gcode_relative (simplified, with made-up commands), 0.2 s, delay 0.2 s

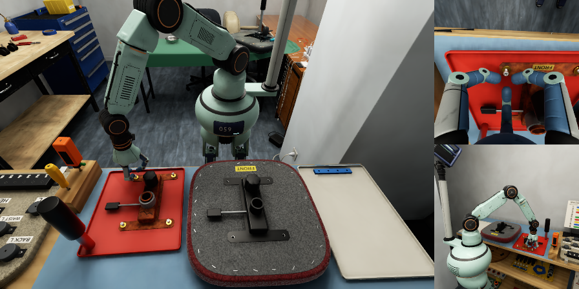R 345 -388 40, 2 -1 -100, 45 89 0, 20, tips 0 -19 132, 15 9 131, -15 9 132. Base. Camera 866 -80 679, -73 2 -68, 2 100 1

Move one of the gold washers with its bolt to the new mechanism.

G91 G1 X-3.1 Y0.2 Z-10.1 A0.1 B0.7 C0.0 S22.0
